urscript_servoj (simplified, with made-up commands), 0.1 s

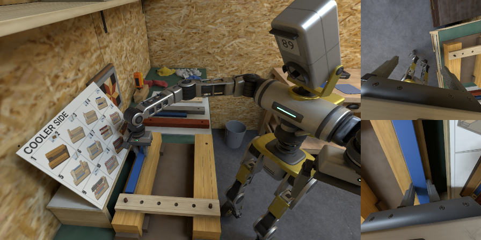R joints 87 34 -88 50 88 -89 -37, 589 -309 126, 0 0 -100, 81 -59 0, 29. L joints 136 53 -104 98 -59 109 -106, 387 263 389, 0 0 -100, 46 -89 -1, 110. Torso joints 465. Base. Camera 729 268 737, -41 -69 -60, -85 52 -1
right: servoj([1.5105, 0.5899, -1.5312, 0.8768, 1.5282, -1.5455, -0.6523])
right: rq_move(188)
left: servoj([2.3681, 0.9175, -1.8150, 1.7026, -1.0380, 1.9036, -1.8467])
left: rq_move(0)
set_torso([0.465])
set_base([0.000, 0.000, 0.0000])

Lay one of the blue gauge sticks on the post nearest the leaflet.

right: servoj([1.5030, 0.5825, -1.5302, 0.8671, 1.5257, -1.5370, -0.6556])
right: rq_move(221)
set_base([0.000, 0.000, 0.0002])
